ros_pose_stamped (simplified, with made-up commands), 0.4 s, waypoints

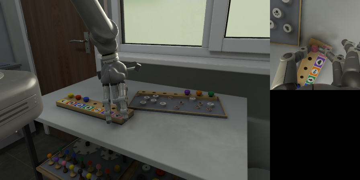R 487 -130 48, 2 -20 -98, -99 -11 0, 21, tips 0 -24 175, 30 95 176, 0 20 177, -30 97 176. Base. Camera -116 -360 351, 90 27 -35, 28 -96 -2
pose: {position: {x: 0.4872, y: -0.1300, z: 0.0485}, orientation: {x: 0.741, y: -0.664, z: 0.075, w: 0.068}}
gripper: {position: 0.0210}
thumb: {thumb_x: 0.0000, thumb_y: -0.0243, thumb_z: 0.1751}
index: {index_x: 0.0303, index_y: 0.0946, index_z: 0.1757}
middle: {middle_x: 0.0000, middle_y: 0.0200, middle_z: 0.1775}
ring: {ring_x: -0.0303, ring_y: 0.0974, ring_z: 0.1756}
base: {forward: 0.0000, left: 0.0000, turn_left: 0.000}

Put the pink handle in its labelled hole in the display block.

pose: {position: {x: 0.4874, y: -0.1299, z: 0.0506}, orientation: {x: 0.741, y: -0.663, z: 0.075, w: 0.068}}
gripper: {position: 0.0277}
thumb: {thumb_x: 0.0000, thumb_y: -0.0289, thumb_z: 0.1752}
index: {index_x: 0.0303, index_y: 0.0947, index_z: 0.1757}
middle: {middle_x: 0.0000, middle_y: 0.0235, middle_z: 0.1778}
ring: {ring_x: -0.0303, ring_y: 0.0972, ring_z: 0.1757}
base: {forward: -0.0001, left: 0.0000, turn_left: 0.000}
